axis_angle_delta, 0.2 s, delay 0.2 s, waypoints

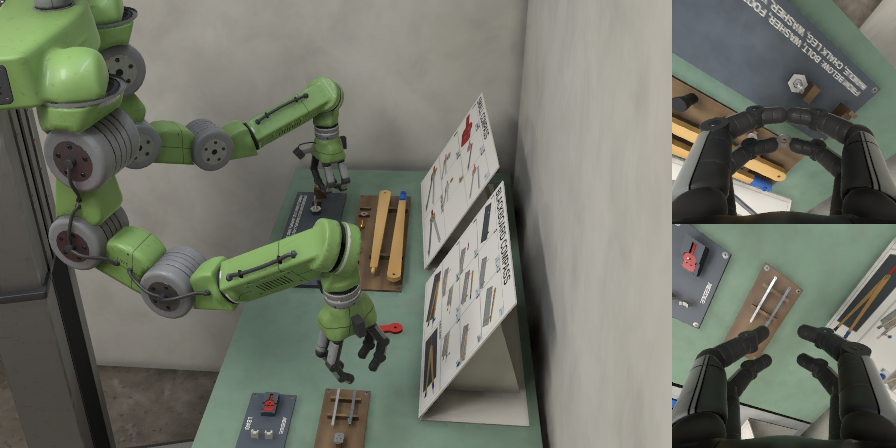R 466 -365 123, 12 7 -99, 94 31 14, 29, tips 18 -23 147, 18 22 147, -18 22 147, -18 -23 147. L 535 371 67, 1 1 -100, -30 95 1, 0, tips 18 8 130, 18 -4 131, -18 -13 131, -18 14 131. Base. Camera 292 -1435 1035, 12 85 -51, 99 -16 -4

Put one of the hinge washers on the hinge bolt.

right position: 0.0 0.0 -0.1; rotation: 0.14 -0.11 0.98 0.4; gripper: 2.9; thumb: 0.0 0.0 -0.1; index: 0.0 0.1 0.0; middle: 0.0 0.1 0.0; ring: 0.0 0.0 0.0
left position: -4.3 -0.9 -0.7; rotation: -0.01 0.01 1.00 37.7; gripper: 0.0; thumb: 0.0 -0.2 -0.1; index: 0.0 0.3 -0.2; middle: 0.0 0.4 -0.1; ring: 0.0 -0.4 -0.2
base: 0.0 -0.1 0.1
